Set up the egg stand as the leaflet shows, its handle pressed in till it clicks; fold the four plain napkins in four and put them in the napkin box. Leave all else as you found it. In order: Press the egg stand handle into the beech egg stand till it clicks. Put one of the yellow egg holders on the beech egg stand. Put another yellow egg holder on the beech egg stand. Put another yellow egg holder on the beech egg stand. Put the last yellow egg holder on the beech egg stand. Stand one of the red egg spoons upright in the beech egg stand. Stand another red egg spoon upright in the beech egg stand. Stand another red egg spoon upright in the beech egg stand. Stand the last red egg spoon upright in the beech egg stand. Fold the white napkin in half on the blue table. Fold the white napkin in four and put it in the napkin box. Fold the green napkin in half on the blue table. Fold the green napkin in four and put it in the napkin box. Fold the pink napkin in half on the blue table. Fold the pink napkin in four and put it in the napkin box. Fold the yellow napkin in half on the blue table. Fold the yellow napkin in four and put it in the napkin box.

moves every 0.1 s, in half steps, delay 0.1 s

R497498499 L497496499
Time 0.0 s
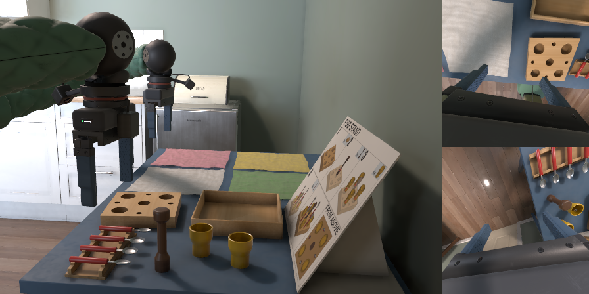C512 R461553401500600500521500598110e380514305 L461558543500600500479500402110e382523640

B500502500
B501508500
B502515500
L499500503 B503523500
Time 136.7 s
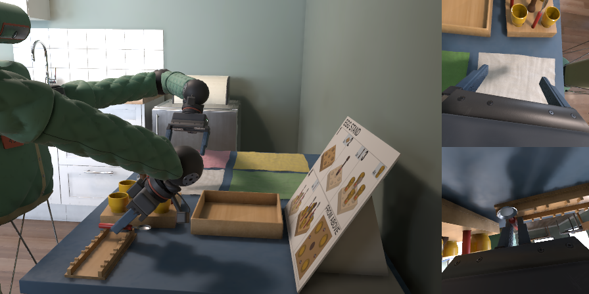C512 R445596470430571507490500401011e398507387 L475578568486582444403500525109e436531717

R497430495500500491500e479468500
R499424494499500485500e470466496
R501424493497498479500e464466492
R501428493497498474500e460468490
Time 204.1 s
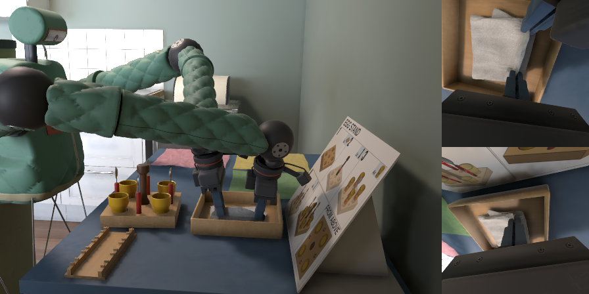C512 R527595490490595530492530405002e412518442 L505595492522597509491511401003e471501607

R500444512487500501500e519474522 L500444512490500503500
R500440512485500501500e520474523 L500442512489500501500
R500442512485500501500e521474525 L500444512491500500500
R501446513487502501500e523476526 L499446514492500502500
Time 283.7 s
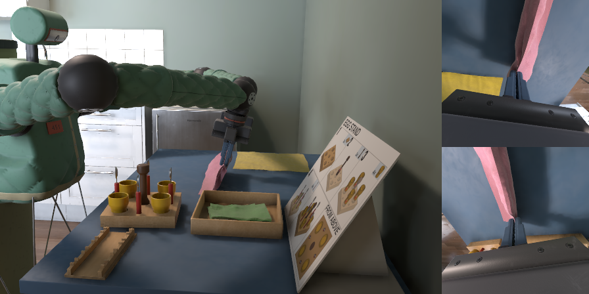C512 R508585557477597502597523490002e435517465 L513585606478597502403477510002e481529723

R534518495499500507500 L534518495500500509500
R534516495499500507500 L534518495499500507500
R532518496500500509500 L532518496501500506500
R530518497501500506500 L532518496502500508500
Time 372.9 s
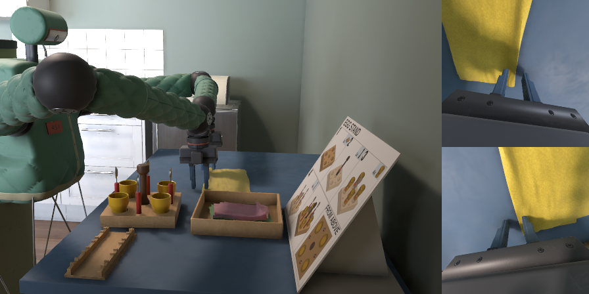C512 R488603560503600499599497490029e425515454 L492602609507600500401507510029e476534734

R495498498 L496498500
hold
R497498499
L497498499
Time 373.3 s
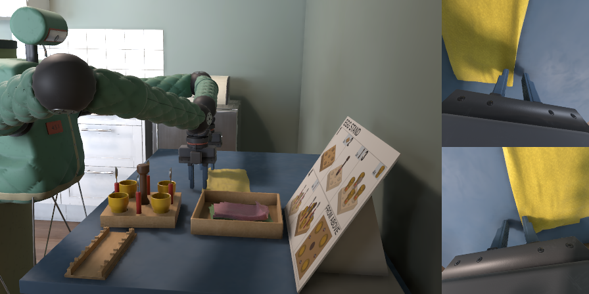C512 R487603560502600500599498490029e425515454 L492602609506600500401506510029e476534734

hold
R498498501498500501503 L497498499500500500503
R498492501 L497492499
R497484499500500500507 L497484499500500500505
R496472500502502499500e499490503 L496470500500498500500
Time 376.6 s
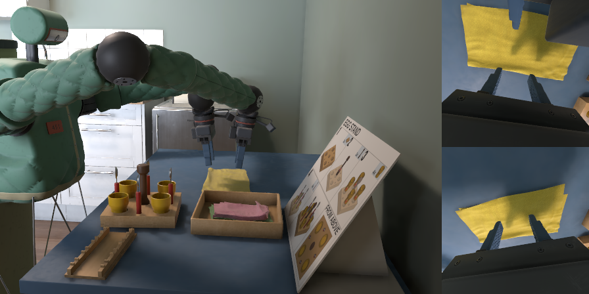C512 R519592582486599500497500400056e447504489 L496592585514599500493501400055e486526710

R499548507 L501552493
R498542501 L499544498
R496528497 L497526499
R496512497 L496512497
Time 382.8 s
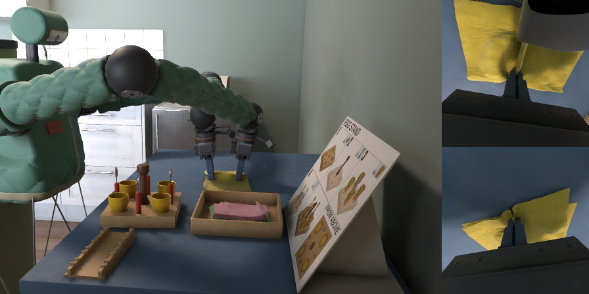C512 R519602583485599500495500400003e449508489 L497602584514599499495500400003e487532710

R499450498 L493448499
R499446498 L495446498e498478496
R499448498 L497450499501502502500e498478496
R503446496 L499446498
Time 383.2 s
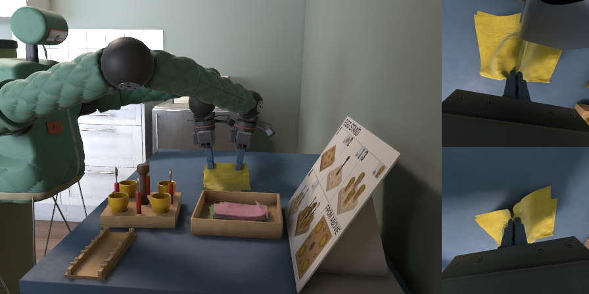C512 R518590583486599501495500400003e447504489 L496590585514599499495500400003e486526710

R504444495 L501444497
R504444495 L502444495
R506444494 L503446494
R510446490 L507448492
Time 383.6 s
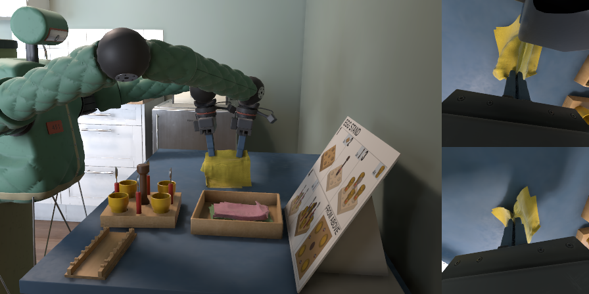C512 R519580583486599501495500400003e445499489 L497580584514599499494500400003e485521710

R512452489e500490509 L510454490
R514460483 L512460484
R516464480 L514464479e505486472
R519470469 L516468471
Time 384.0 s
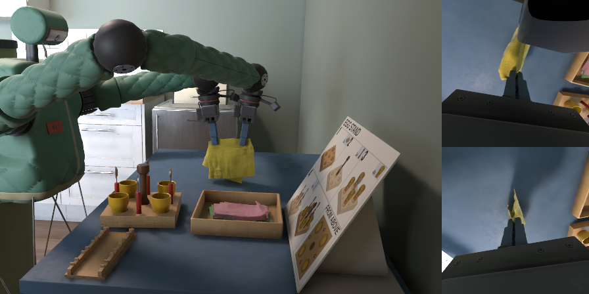C512 R523571580486599501495500400003e443496489 L500571581514599499494500400003e485517707

R520472462 L518472463
R523476458 L518478458
R521482459 L519484460
R515488469 L513488470
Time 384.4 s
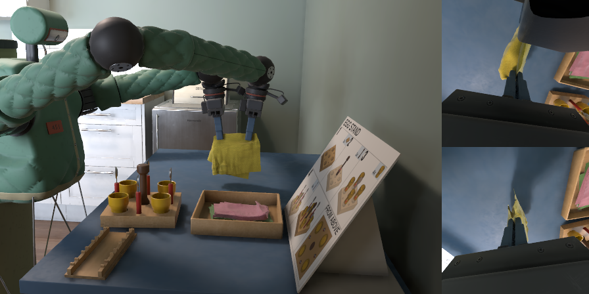C512 R527567573486599501495500400003e442495486 L504567574514599499494500400003e487515699

R508492482 L507492483
R505494493
R501496497 L499496498
hold
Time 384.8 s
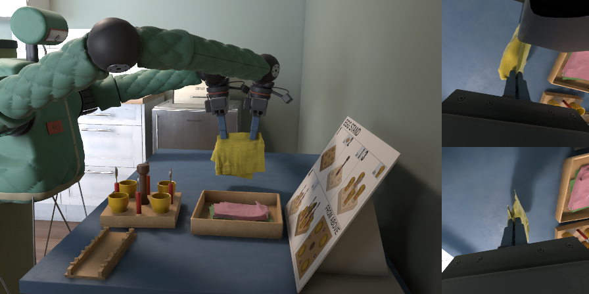C512 R528566569486599501495500400003e441496485 L506566571514599499494500400003e487514697

hold
hold
hold
hold
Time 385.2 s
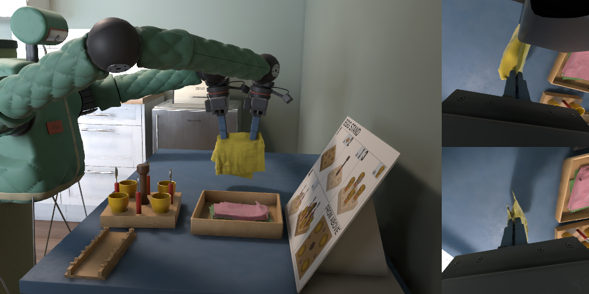C512 R528566569486599501495500400003e441496485 L506566571514599499494500400003e487514696

hold
hold
hold
hold
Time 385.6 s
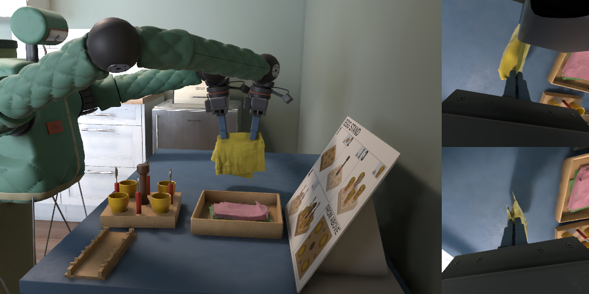C512 R528566569486599501495500400003e441496485 L506566571514599499494500400003e487514696

hold
hold
hold
hold
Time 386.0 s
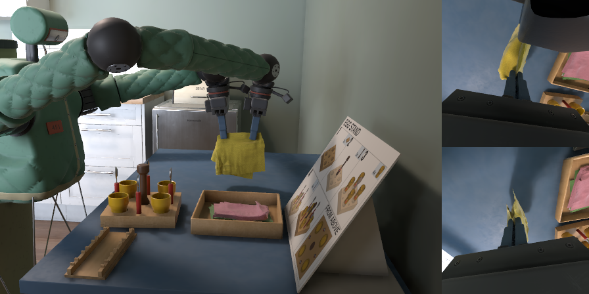C512 R528566569486599501495500400003e441496485 L506566571514599499494500400003e487514697

hold
hold
hold
hold
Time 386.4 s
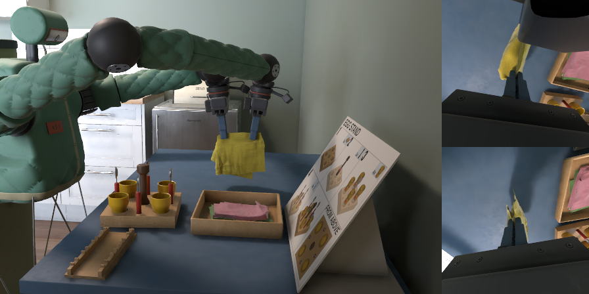C512 R528566569486599501495500400003e441496485 L506566571514599499494500400003e487514697

R502498495 L497498495
R502498487497500499500 L498500488
R502498474495502498500 L501500477498500501500
R505500463490502499500 L504500466496500502500
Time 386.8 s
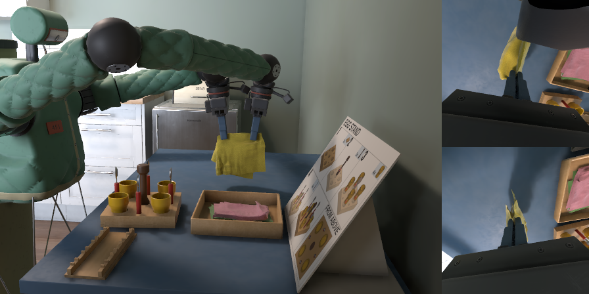C512 R529566566486599498494497400003e441495485 L507566567514599498494499400003e488515694

R507500455488502500500 L505500456496500500500e510510460
R509502450488500500500 L504502450496502500500e511510453
R509500445488500500500 L505502447496502500500e511514453
R507502446487502501500 L503504448494500501500e511518453
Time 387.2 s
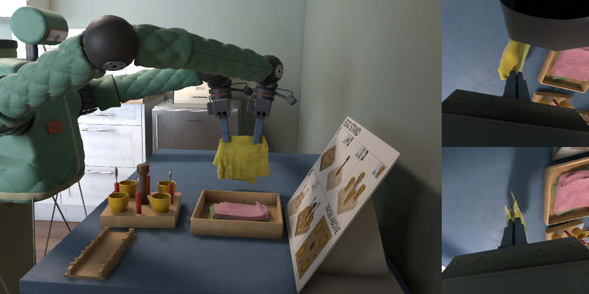C512 R531567557486599491494490401003e440494483 L508567558514599496493497400003e489515686

R508500452487502501500 L505502454
R507500459488500500500 L504500461496502500500
R504498470493500499500 L502500471
R502498483495500498500 L499500482
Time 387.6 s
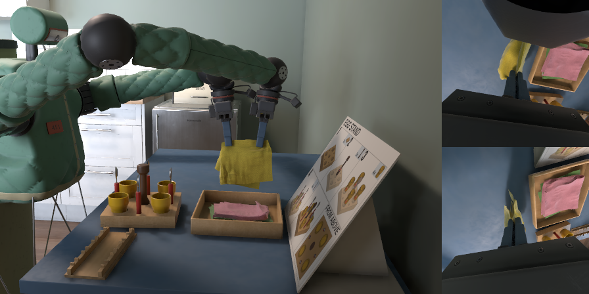C512 R532567548485598484493483402003e439494482 L510567550513599493493494400003e491516679

R501496493 L498496492498500501500
L497496499
hold
hold
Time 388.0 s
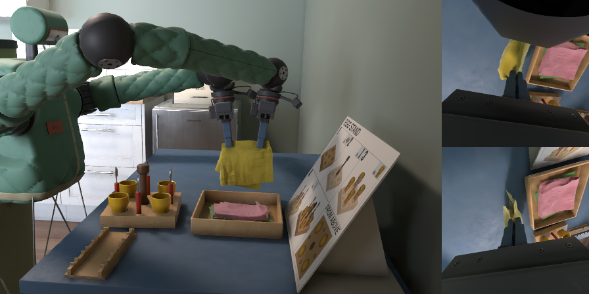C512 R532567547485597483493482402003e438493482 L510567549513599492493493401003e491516678

hold
hold
hold
hold
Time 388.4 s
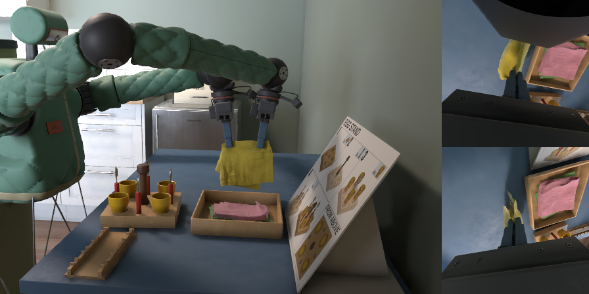C512 R532567547485597483493482402003e438493482 L510567548513599492493493401003e491517678

hold
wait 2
R499496503500504500500 L497496504501502502500
R497496504501506502500e512508514 L496494509502506504500
R494496506502510504500 L494490515501510506500
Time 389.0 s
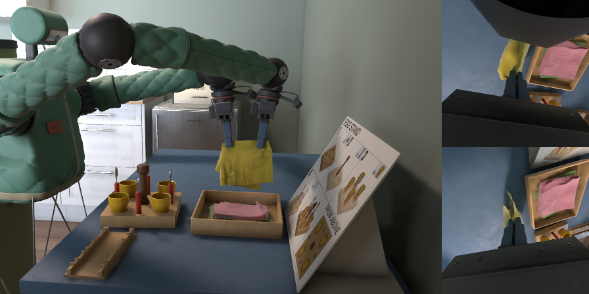C512 R532567547484597484491482402003e439493483 L510567549512599493491494401003e491517679

R492494507506516506500 L493488520502516508500
R488494507507520508500 L491486525503520510500
R486494508508524510500 L489486526504522511500
R485494510508524510500 L489486526507522512500
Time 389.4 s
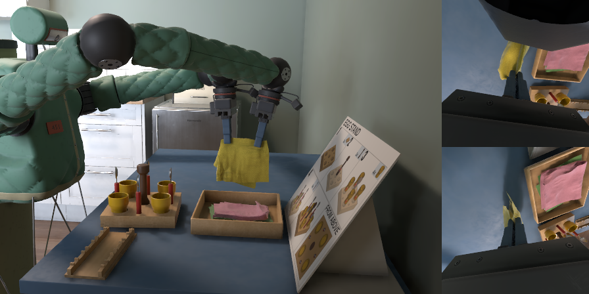C512 R529567549475597492476486404003e439494482 L508565554504600494476495403003e491518682

R485496510509524509500 L489486526507524512500
R484496509509524509500 L489486526506524511500
R484496509510524510500 L490486528506524511500e501510506
R483496511509524509500 L489486526507522512500e501506502
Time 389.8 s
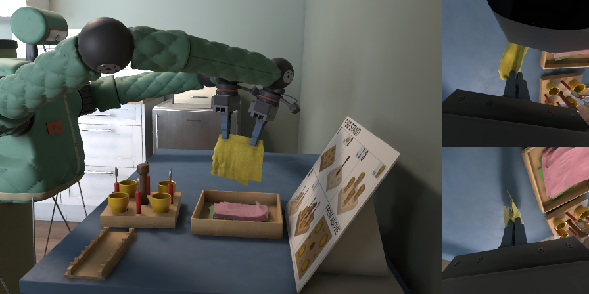C512 R527566550469595502462490408003e438496480 L507563559496600498461496408003e490519685

R483496511509524509500 L491486525507522512500
R484496513509524509500 L491488525506522511500
R484498513512524509500 L491490525506524511500
R483498511511524508500 L493488524508524510500
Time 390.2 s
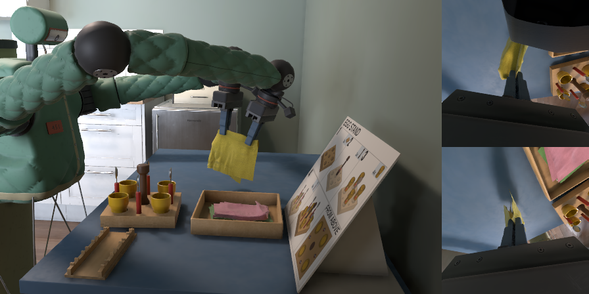C512 R523566553464592517446494416003e437499476 L505561565487599504444496417003e490519686

R482496512511524508500 L492488523508522511500
R483496514511524508500 L492488523508522511500e501502490
R483498514512524509500 L493488524509522509500e498486492
R481500515512524509500 L493488524511524508500e493464488
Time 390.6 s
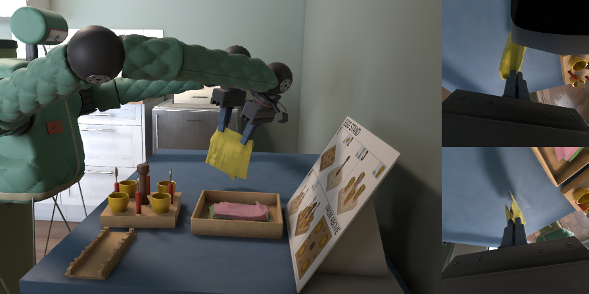C512 R520566556462588529434496425003e435501471 L504559569482598512433497426003e490517686

R479500516513524507500 L493490524511524508500e491456484
R481500515513524507500 L493488524511522508500e490456482
R481500515513524507500 L495488523513522507500e489456481
R482502517513524507500 L496490523513522507500e490456474
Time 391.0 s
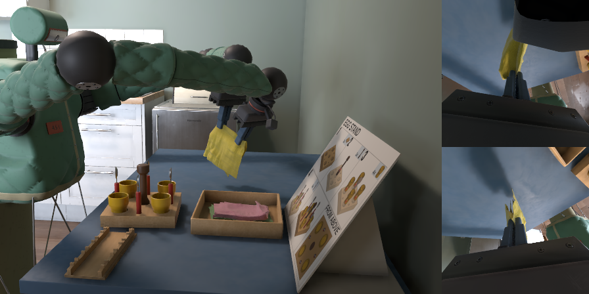C512 R516567559464583543422499437003e431504465 L503557574480595523422499438003e487506685

R479502516513524507500 L496490523514522508500e488456474
R481502515512522505500 L495490521513520507500e487458473
R484502513512520505500 L496492518512518505500e487460473
R488500511509514504500 L496492514508512502500e489468476
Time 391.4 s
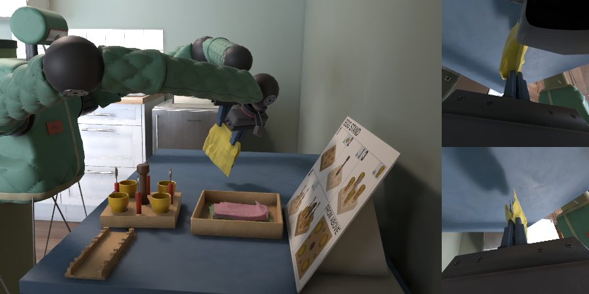C512 R513567562469577555413500450003e427507459 L503556578479591535413499450003e483495681

R493500508504508503500 L499494510504508503500e494480481
hold
R497498504500502500500
hold
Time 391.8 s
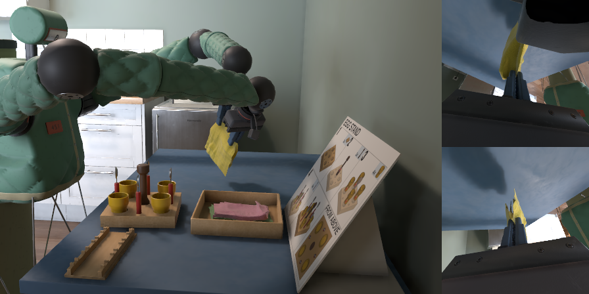C512 R512568563470576558411500454003e426508458 L503556579480591537412499453003e482491680

hold
hold
hold
hold
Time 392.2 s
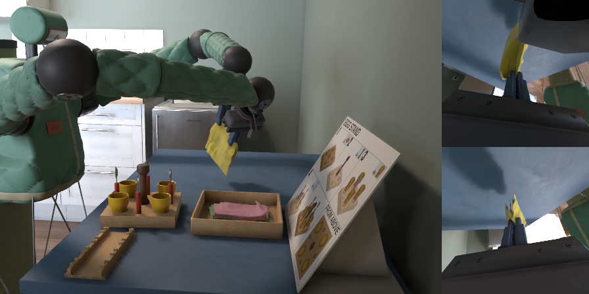C512 R512568562470575558411500454003e426508458 L503556579480591537412499453003e482491680

hold
hold
hold
hold
hold
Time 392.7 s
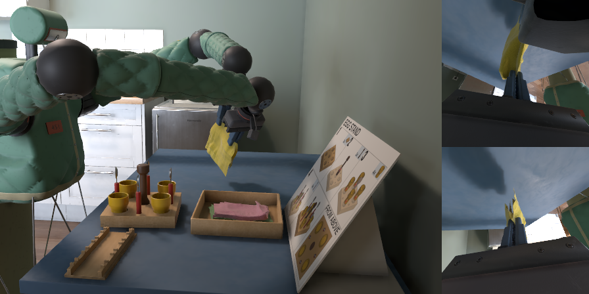C512 R512568562470576558411500454003e426508458 L503556579480591537412499453003e482491680

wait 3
R499498503500500500525
hold
hold
R498496501
hold
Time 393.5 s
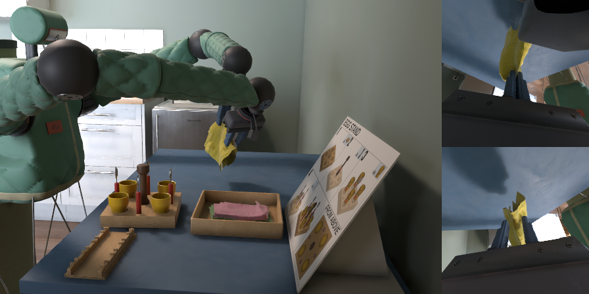C512 R512568562470575558411500454028e426508458 L503556579480591537412499453003e482491680

hold
hold
hold
hold
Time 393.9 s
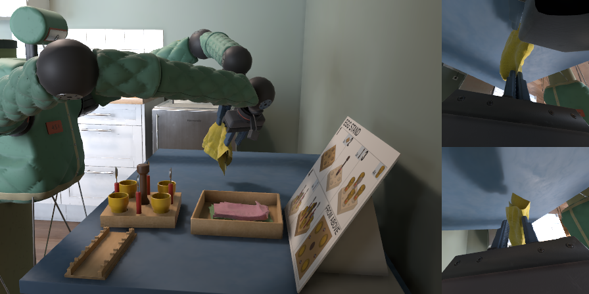C512 R512568562470575558411500454028e426508458 L503556579480591537412499453003e482491680

hold
R498496505
hold
hold
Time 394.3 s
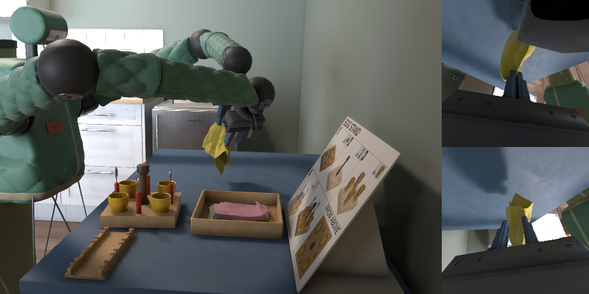C512 R512568563470575558411500454028e426508458 L503556579480591537412499453003e482491680

hold
hold
hold
hold
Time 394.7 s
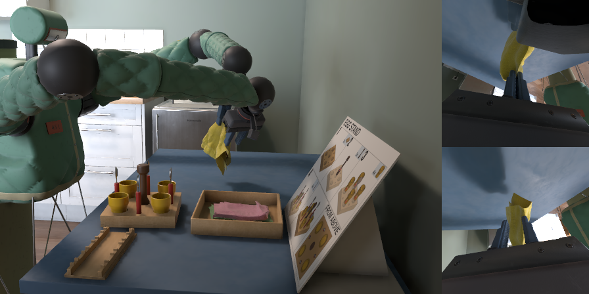C512 R512568563470575558411500454028e426508458 L503556579480591537412499453003e482491680

R498496501500500500507
R497494499500500500524
R494490494
R492488490499500498530
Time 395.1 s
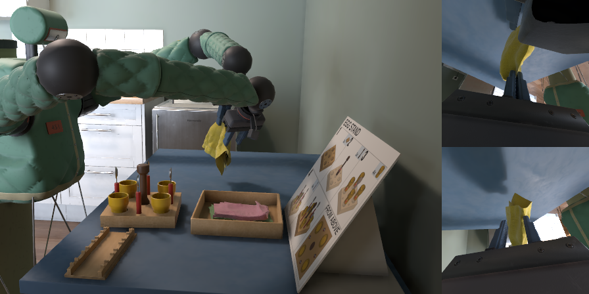C512 R512567562470575558411500454052e425508457 L503556579480591537412499453003e482491680

R486492492
R480498493e499502498
R483506498
R487510505
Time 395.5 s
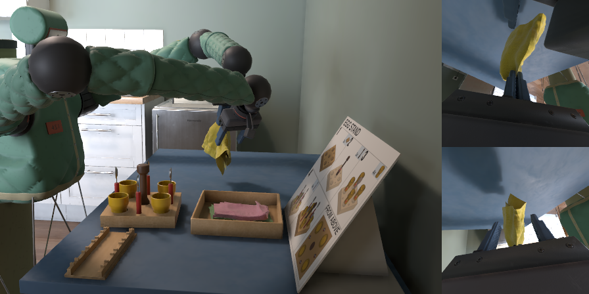C512 R509567560470576558411501454064e422506455 L503556579480591537412499453003e482491680

R490514510
R491516512498500501503
R491514512
R492512511500500500500
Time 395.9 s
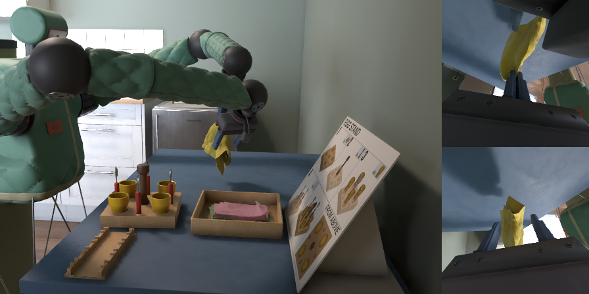C512 R507571562470576558411500454067e423507455 L503556579480591537412499453003e482491680

R494508510
R495504507
hold
hold
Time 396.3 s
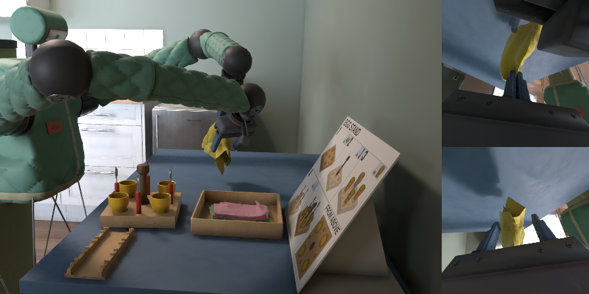C512 R506572563470576558411500454067e423508455 L503556579480591537412499453003e482491680

hold
R497500504500500500490
R497500504500500500478
R497500504
R497500504500500500482
hold
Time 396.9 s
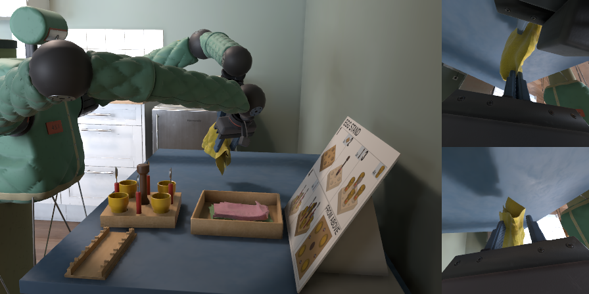C512 R506573563470576558411500454035e423509455 L503556579480591537412499453003e482491680

R497498504
R497496504500500500490
R499496503500500500488
hold
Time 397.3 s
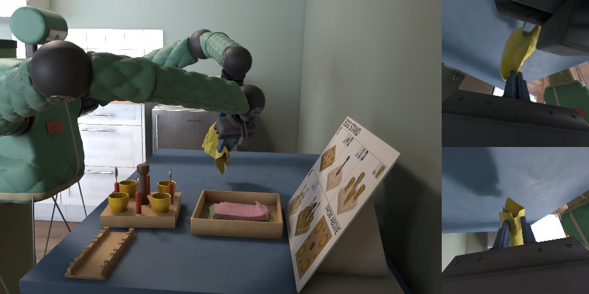C512 R506573564470575558411500454020e423509455 L503556579480591537412499453003e482491680

hold
R496498502500500500490
R496498502500500500490
R499498503499500498495
